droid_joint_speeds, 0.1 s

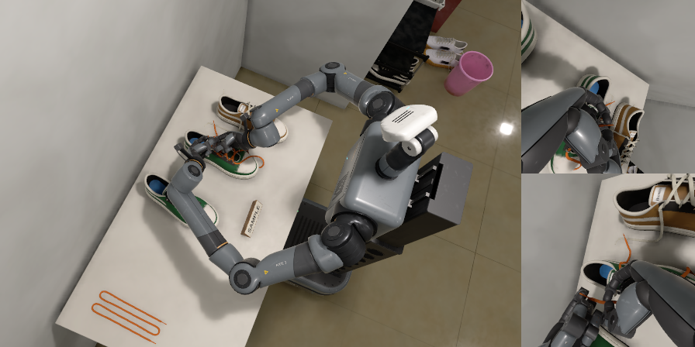R joints 39 43 -48 114 -155 69 -2, 564 13 138, 65 71 -27, 29 -56 -78, 0, tips 17 39 108, 24 51 110, 6 44 68, -13 40 60. L joints 42 44 -42 79 -75 60 -105, 576 -3 180, -28 -95 -13, -53 4 85, 1, tips 18 -34 107, 25 -58 109, 6 -44 71, -13 -42 63. Torso joints 657. Base. Camera 324 526 1452, 3 -35 -93, -92 -38 11

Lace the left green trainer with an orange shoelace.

[0.00, 0.00, 0.00, 0.00, 0.00, 0.00, 0.00, 1.00, 0.000, 0.000, 0.000, 0.000, 0.000, 0.000, 0.000, 0.000, -0.018, 0.000, 0.010, -0.007, 0.00, 0.00, 0.00, 0.00, 0.00, 0.00, 0.00, 0.96, 0.000, 0.000, 0.000, -0.003, 0.009, -0.006, 0.000, 0.000, 0.000, 0.000, 0.007, 0.013, 0.000, 0.000, 0.000, 0.00]
